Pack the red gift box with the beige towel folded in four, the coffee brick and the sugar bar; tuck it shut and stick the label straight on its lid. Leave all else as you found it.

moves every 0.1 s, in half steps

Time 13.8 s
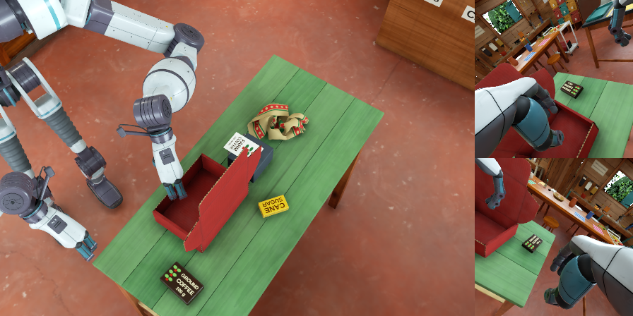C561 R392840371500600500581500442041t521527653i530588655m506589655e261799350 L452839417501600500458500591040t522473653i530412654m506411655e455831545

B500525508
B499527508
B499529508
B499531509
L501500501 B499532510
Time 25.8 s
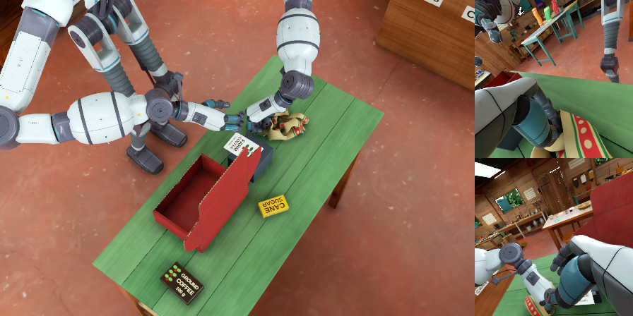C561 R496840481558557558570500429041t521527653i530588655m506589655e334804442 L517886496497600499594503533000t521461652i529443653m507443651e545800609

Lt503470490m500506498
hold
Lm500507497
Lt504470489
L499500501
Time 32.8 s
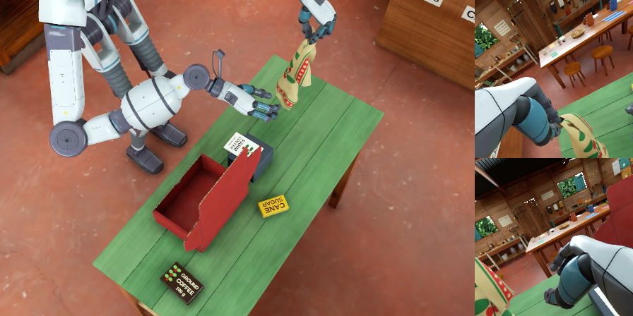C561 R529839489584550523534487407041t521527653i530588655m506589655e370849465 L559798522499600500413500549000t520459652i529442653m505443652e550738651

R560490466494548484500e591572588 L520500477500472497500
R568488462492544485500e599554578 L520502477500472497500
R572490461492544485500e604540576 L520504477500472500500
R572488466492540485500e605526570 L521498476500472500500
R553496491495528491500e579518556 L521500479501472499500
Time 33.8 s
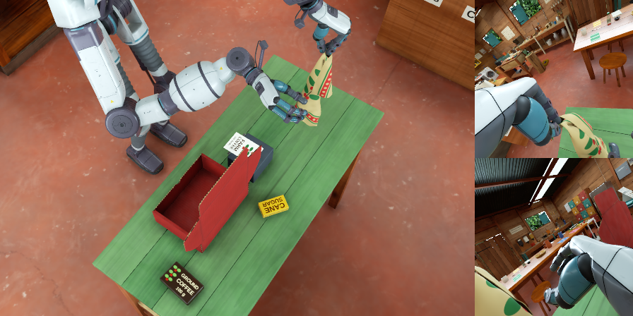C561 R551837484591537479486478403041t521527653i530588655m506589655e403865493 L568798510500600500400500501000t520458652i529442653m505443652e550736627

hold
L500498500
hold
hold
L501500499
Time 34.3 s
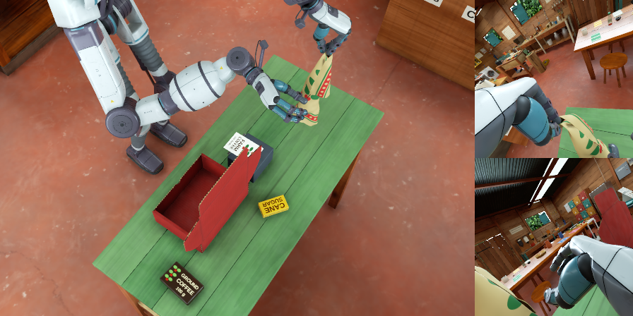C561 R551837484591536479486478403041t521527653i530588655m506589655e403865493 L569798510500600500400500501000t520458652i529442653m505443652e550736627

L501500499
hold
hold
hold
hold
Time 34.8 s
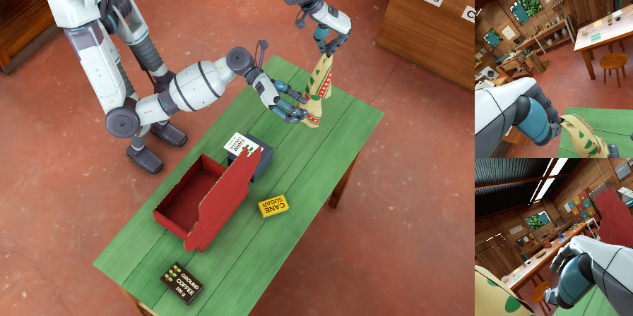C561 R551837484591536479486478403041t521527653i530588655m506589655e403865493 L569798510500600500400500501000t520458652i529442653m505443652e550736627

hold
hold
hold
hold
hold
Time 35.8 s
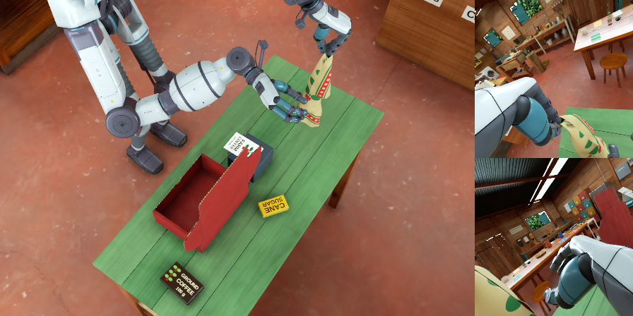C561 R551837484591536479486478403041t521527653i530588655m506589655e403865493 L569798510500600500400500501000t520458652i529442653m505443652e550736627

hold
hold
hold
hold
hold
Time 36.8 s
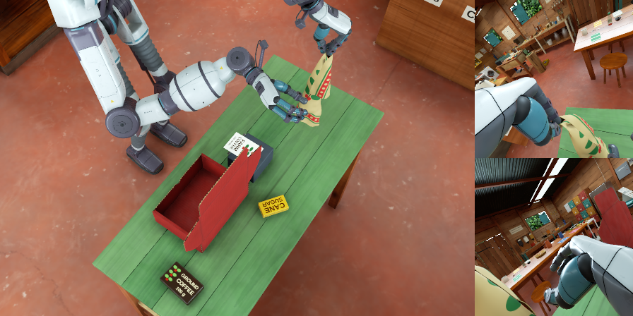C561 R551837484591536479486478403041t521527653i530588655m506589655e403865493 L569798510500600500400500501000t520458652i529442653m505443652e550736627

hold
hold
hold
hold
hold
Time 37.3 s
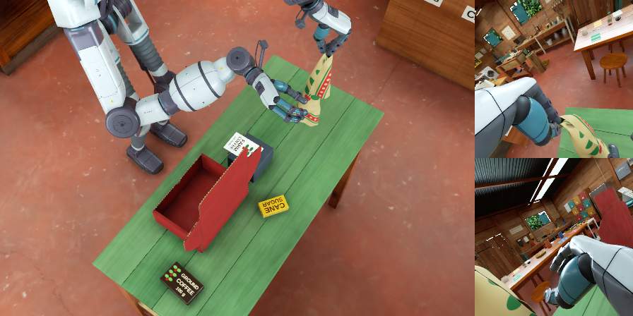C561 R551837484591536479486478403041t521527653i530588655m506589655e403865493 L569798510500600500400500501000t520458652i529442653m505443652e550736627

hold
hold
hold
hold
hold
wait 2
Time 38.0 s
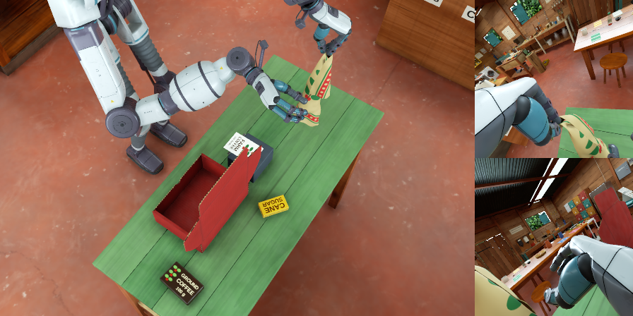C561 R551837484591536479486478403041t521527653i530588655m506589655e403865493 L569798510500600500400500501000t520458652i529442653m505443652e550736627

R509512508
R519524515
R522526518e513502515
R519522521e513502512
R514516525e513504515
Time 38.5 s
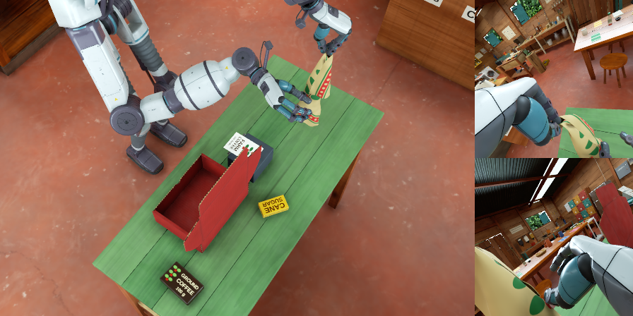C561 R556842489591536479486478403041t521527653i530588655m506589655e406865496 L569798510500600500400500501000t520458652i529442653m505443652e550736627

R508514527e510506518
R507508529e510504518
R505508530
R507508532
R507506529
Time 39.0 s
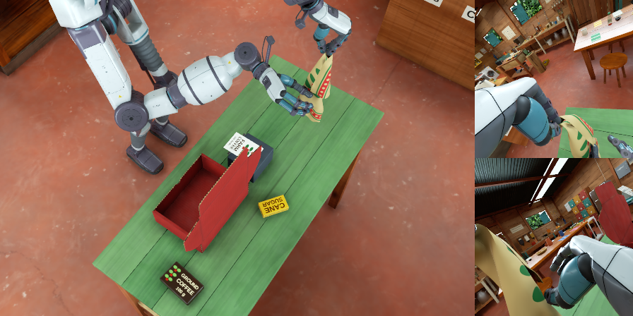C561 R558845497591536479486478403041t521527653i530588655m506589655e409867501 L569798510500600500400500501000t520458652i529442653m505443652e550736627

R503504516
R501502504
hold
hold
hold
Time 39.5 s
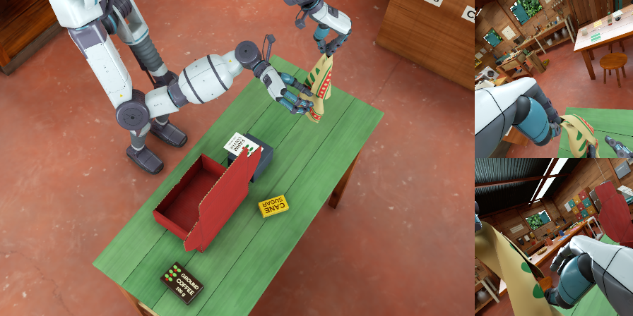C561 R558845498591536479486478403041t521527653i530588655m506589655e410868503 L569798510500600500400500501000t520458652i529442653m505443652e550736627

hold
hold
hold
hold
hold
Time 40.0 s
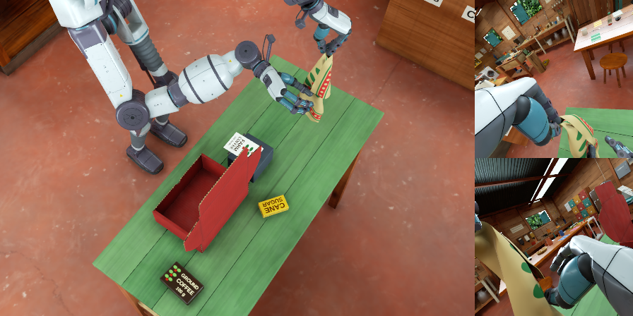C561 R558845498591536479486478403041t521527653i530588655m506589655e409868503 L569798510500600500400500501000t520458652i529442653m505443652e550736627

hold
hold
hold
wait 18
R504490502
R510478505
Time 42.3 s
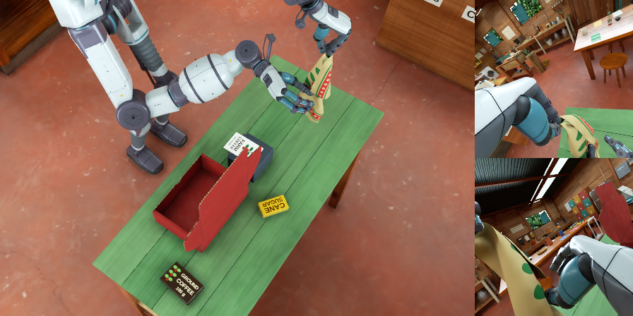C561 R559843498591536479486478403041t521527653i530588655m506589655e410868503 L569798510500600500400500501000t520458652i529442653m505443652e550736627

R511474506e520492498
R512476505e520490496
R513474502
R514476501
R515478502
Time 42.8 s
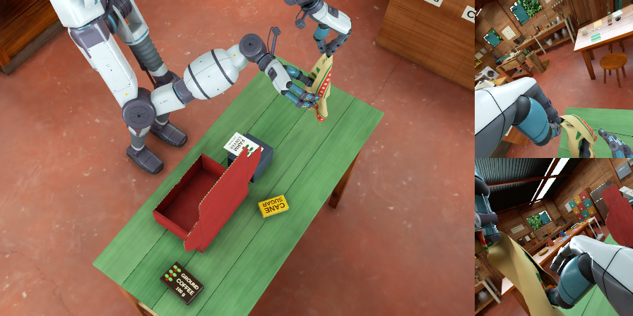C561 R562837499591536479486478403041t521527653i530588655m506589655e415865503 L569798510500600500400500501000t520458652i529442653m505443652e550736627

R515478502
R508486501
R503496500
hold
hold
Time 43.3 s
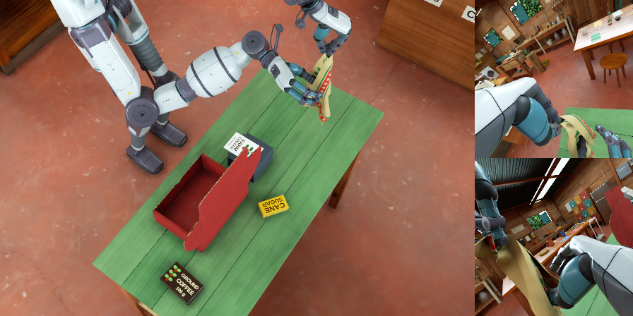C561 R564834499591536479486478403041t521527653i530588655m506589655e418864504 L569798510500600500400500501000t520458652i529442653m505443652e550736627

hold
hold
hold
hold
Rt500502500m500498500
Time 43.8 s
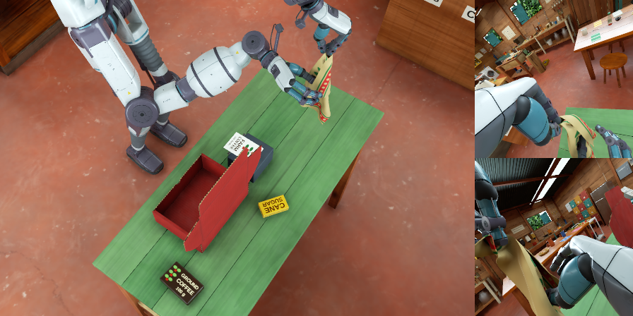C561 R564834499591536479486478403041t521527653i530588655m506589655e418864504 L569798510500600500400500501000t520458652i529442653m505443652e550736627

Rt500505500i500496500m500495500
Rt500506500i500495500m500494500
Rt500506500i500495500m500494500
Rt500505500i500495500m500494500
Rt500504500i500495500m500494500
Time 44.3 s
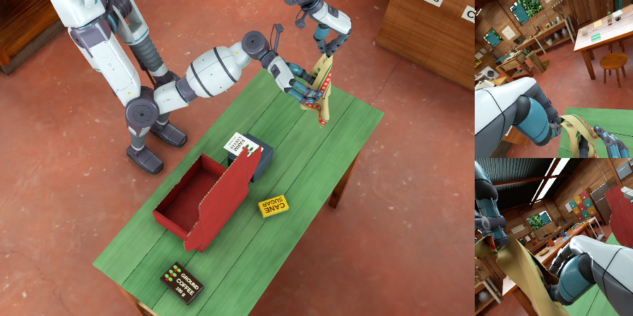C561 R564834499591536479486478403025t521535653i530582655m506580655e418864504 L569798510500600500400500501000t520458652i529442653m505443652e550736627

Rt500505500i500495500m500494500
Rt500505500i500495500m500494500
Rt500505500i500495500m500494500
Rt500505500i500495500m500494500
Rt500505500i500495500m500494499
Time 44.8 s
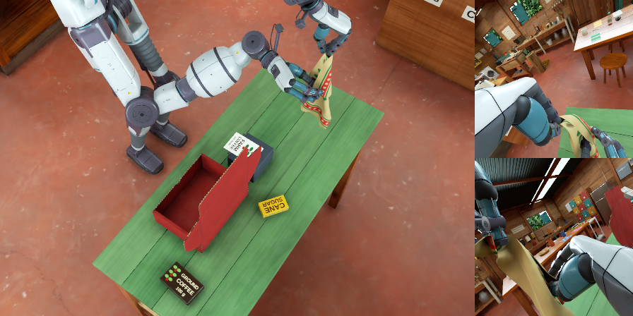C561 R564834499591536479486478403010t521542654i529574655m506571655e418864504 L569798510500600500400500501000t520458652i529442653m505443652e550736627

Rt500505500i500495500m500494499
Rt500505500i500495500m500494500
Rt500505500i500494500m500495500
Rt500506500i500494500m500495500
Rt500506500i500494500m500496500
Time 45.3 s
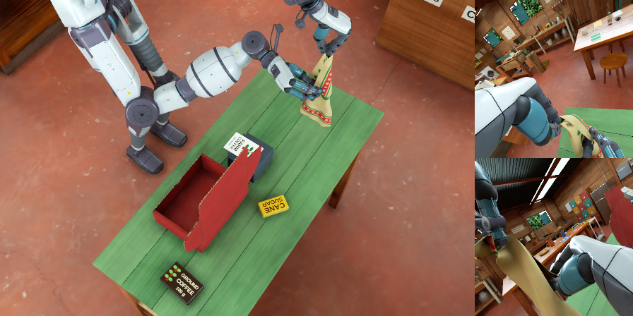C561 R564834499591536479486478403000t521548654i530567656m506563655e418864504 L569798510500600500400500501000t520458652i529442653m505443652e550736627

Rt500507499i500493499
Rt501512496i500491497m500496498
Rt502525490i499483493m501491495
Rt504536484i499477489m501488493
Rt504537484i499476489m501488493
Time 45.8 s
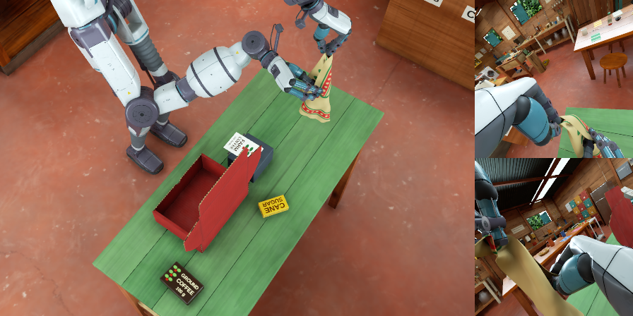C561 R564834499591536479486478403000t521549654i528565655m506562655e418864504 L569798510500600500400500501000t520458652i529442653m505443652e550736627

hold
hold
hold
hold
hold
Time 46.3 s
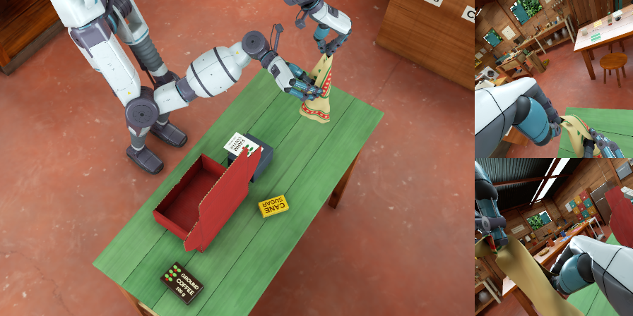C561 R564834499591536479486478403000t521550654i528566655m506562655e418864504 L569798510500600500400500501000t520458652i529442653m505443652e550736627

hold
hold
R505484488495488515500e502482460 L513502499500510500500
R511468477488476529500e506462428 L527504500500520500500
R515460471488470535500e509450417 L533504501500524500500
R514464474489470536500e512444420 L533506501500524500500
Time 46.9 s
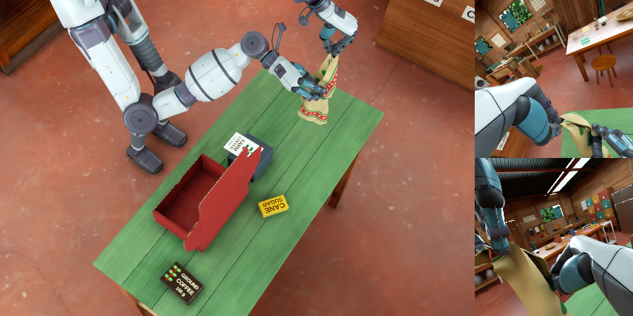C561 R566829495584553490508470405000t521550654i528566655m506562655e420858492 L574798510500600500401500515000t520458652i529442653m505443652e551737631

R513462475486468536500 L531508502500524500500
R513458475486468536500 L531506502500524500500
R513460475489470536500 L531506502500524500500
R516462475489470536500 L531506502497524500500
R519462476486468536500e528416435 L531506502497524500500
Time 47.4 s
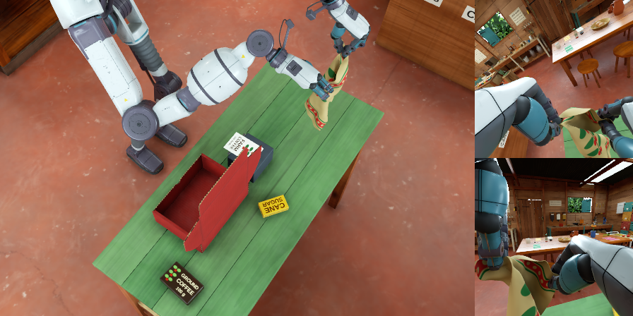C561 R569821489563577503543468416000t521550654i528566655m506562655e425840474 L583800510500600500407500537000t520458652i529442653m505443652e551741637

R519462476486468536500e531412441 L533506501499524501500
R516462475489470536500e534412451 L533504501500524500500
R516464475489470536500 L531506502499524499500
R517462477489468536500 L531506502497524500500e500506516
R518460478488468535500 L531506502499524501500e501506513
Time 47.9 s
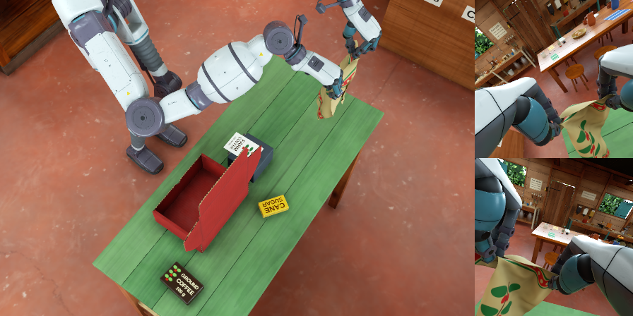C561 R573812483533594507574479436000t521551654i528566655m506562655e435817462 L591801510500600500418500557000t520458652i529442653m505443652e552743641

R517462480486470536500 L531504502500524500500
R517468480488470537500 L531508502500522500500
R520464480488470535500 L533502501497522500500
R517466480488472532500 L531504502497522500500
R509478489493484519500 L518504503500514500500
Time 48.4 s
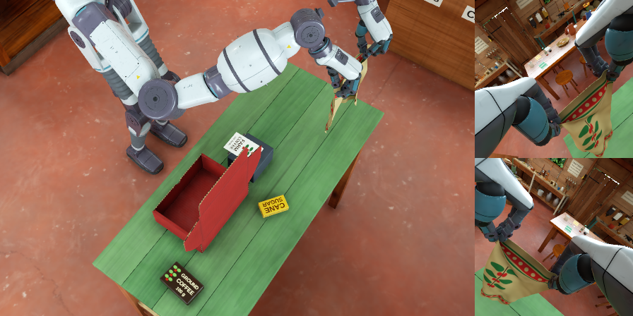C561 R576803477501600500591499459000t521551654i528566656m505562655e448796461 L600803510500600500432500573000t519458652i529442653m505443652e552747642

hold
L499498499
R497500497500500500500 L499498499
hold
hold
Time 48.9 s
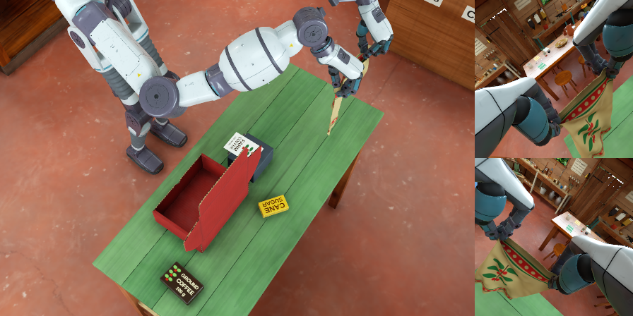C561 R576803477500600500592500460000t521551654i528566656m505562655e449793462 L599803510500600500432500573000t519458652i529442653m505443652e552747642

hold
hold
hold
hold
hold
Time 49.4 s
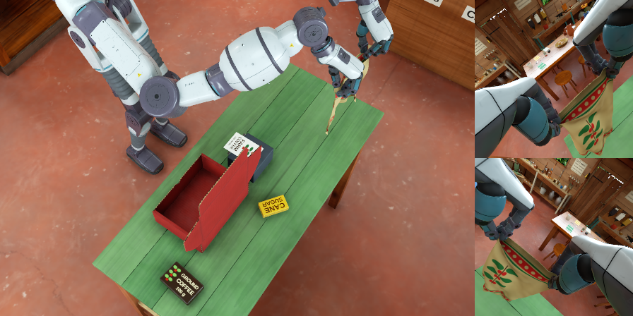C561 R576803477500600500592500460000t521551654i528566656m505562655e449793462 L600803510500600500432500573000t519458652i529442653m505443652e552747642

hold
hold
hold
hold
hold
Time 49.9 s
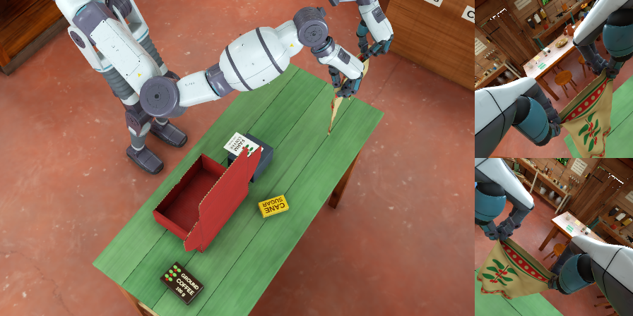C561 R576803477500600500592500460000t521551654i528566656m505562655e449794462 L600803510500600500432500573000t519458652i529442653m505443652e552747642

hold
hold
hold
hold
hold
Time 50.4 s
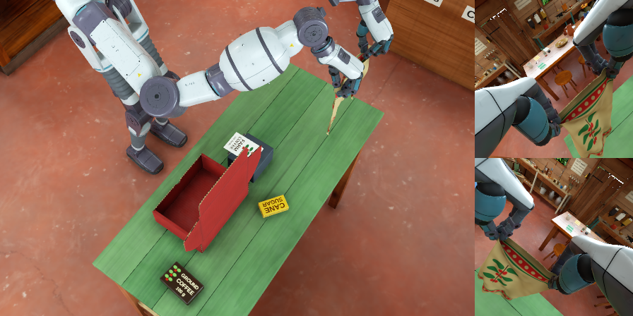C561 R576803477500600500592500460000t521551654i528566656m505562655e449794462 L600803510500600500432500573000t519458652i529442653m505443652e552747642

hold
hold
hold
hold
R487520509 L487520509
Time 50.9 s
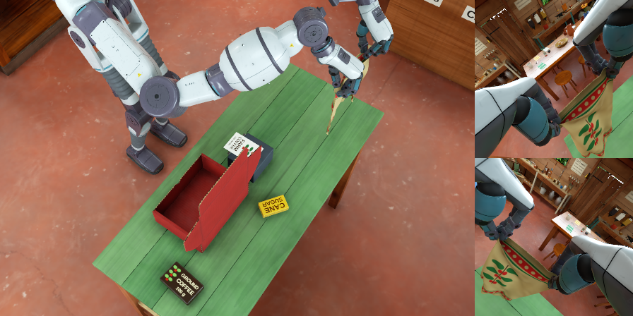C561 R576803477500600500592500460000t521551654i528566656m505562655e449794462 L599803510500600500432500573000t519458652i529442653m505443652e552747642

R475540517 L473540518
R469550522 L469552522e500516530
R470544521 L472546522e498512528
R469544519 L469546522e498514525
R469546522 L467548523e498518528
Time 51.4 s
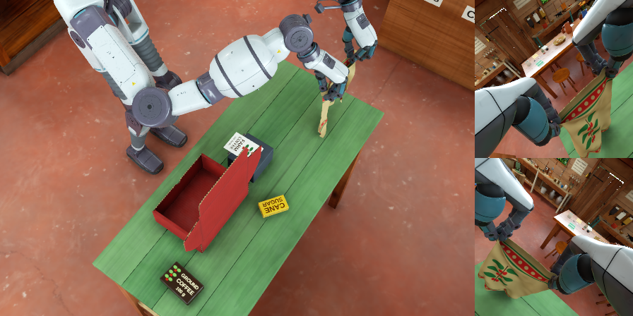C561 R567816483500600500592499460000t521551654i528566656m505562655e442803460 L591816516501600500432500573000t519458652i529442653m505443652e552751649

R463548525 L464546526e497516532
R460546527 L460542527
R457540530 L457542530
R456544531 L456546531
R457542530 L456542531
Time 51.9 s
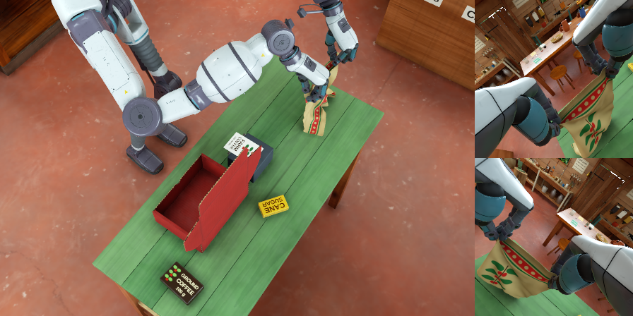C561 R556828491500600500592499460000t521551654i528566656m505562655e434813458 L580828524501600500432500573000t519458652i529442653m505443652e551756658

R458542531e468526494 L456542531e494514532
R456542531 L457542533e494512532
R456542531 L456540531e494514529
R456542531 L456542531e494518529
R456540531 L456542531e493518528
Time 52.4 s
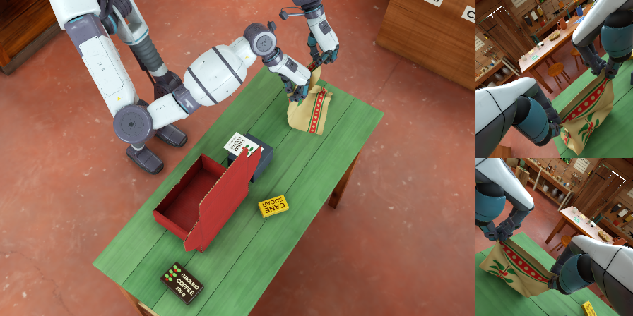C561 R544839500500600500592499460000t521551654i528566656m505562655e425821457 L568839533501600500432500573000t519458652i529442653m505443652e549761666

R456542531 L456544531e493518528
R456542531 L456542531e491520526
R456544531 L454544533501502501500e491520526
R457540530 L456540531e491518526
R456544531 L454542530e493520525
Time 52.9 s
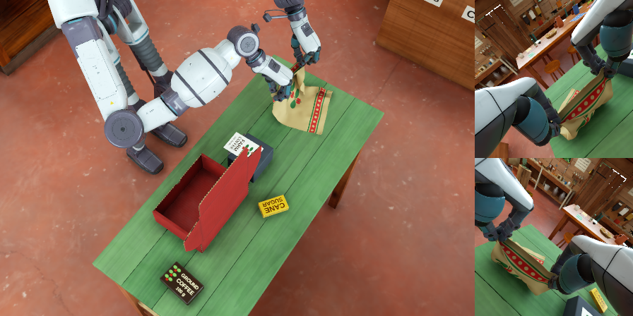C561 R532851508500600500592500460000t521551654i528566656m505562655e416828458 L556851542500600500432500574000t519458652i529442653m505443652e547766673

R456542531 L456542531e491520524
R456540531 L456542531e491520524
R456542531 L456540531e490520522
R456544531 L454544533e490522522
R460538530 L459538529e492518518
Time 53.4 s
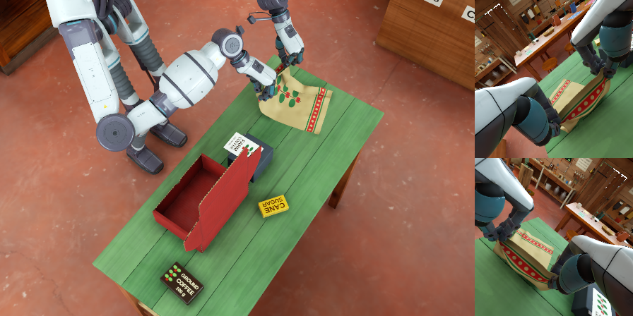C561 R520862517500600500592500460000t521551654i528566656m505562655e407835460 L544862550500600500432500574000t519458652i529442653m505443652e544772679

R473526518 L473526518
hold
hold
hold
hold
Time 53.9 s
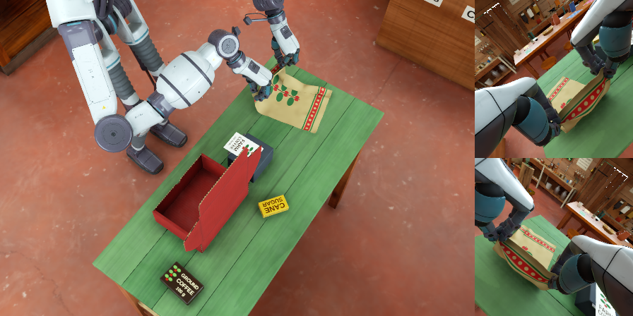C561 R518864518500600500592500460000t521551654i528566656m505562655e405837460 L542864551500600500432500574000t519458652i529442653m505443652e544773681

hold
L500500503
hold
R500500500
hold
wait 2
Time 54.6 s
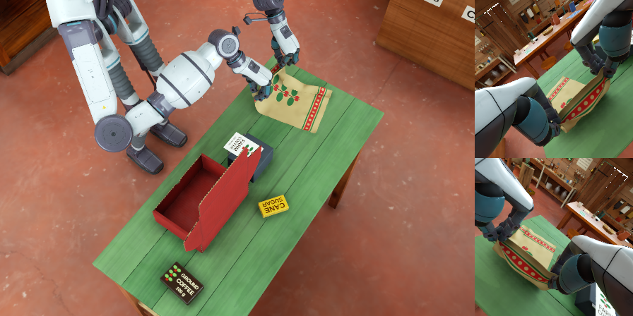C561 R518864518500600500592500460000t521551654i528566656m505562655e405837460 L542864552500600500432500574000t519458652i529442653m505443652e544773681

R526498493500494500500 L514498501500496500500
R552496486500490500500 L527496500500490500500
R562494483500488500500 L534498499500488500500
R562498483500488500500 L536502498500488500500
R561504484501488501500e533484501 L536504495501490501500
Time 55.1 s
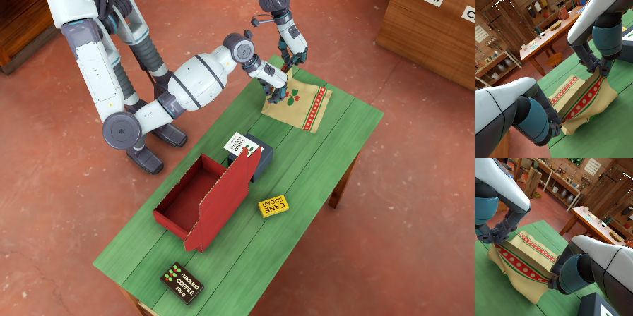C561 R531864515499600500595501469000t521551654i528566656m505562655e411835461 L549864552499600500426499567000t519458652i529442653m505443652e544774680

R558510484503490503500e534484502 L537510494501490504500
R555520484505490506500e535486506 L543520491504490507500
R555530484508490512500 L548530487506490513500
R554536482508490515500 L552534486508490515500e514498461
R552538483508490515500 L552538486508490515500e514500458
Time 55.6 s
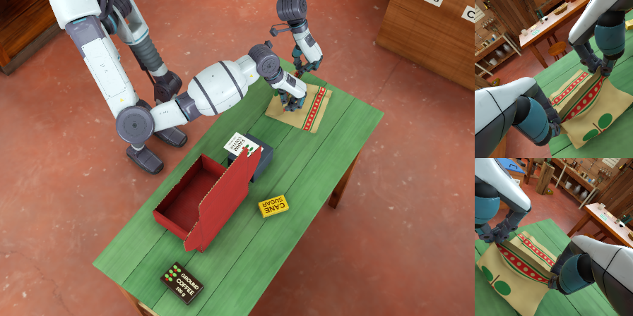C561 R546871510488599505597512478000t521551654i528566656m505562655e422831463 L561871548489599505421488560000t520458652i529442653m505443652e547774673

R552538483508490515500 L552536486506490513500e512504460
R549536483508492515500 L548538487508492515500
R543528486508494515500 L540530488508494515500
R538524485506498516500i500475489 L533524489506498516500
R535520485506500516500 L530520489506500516500
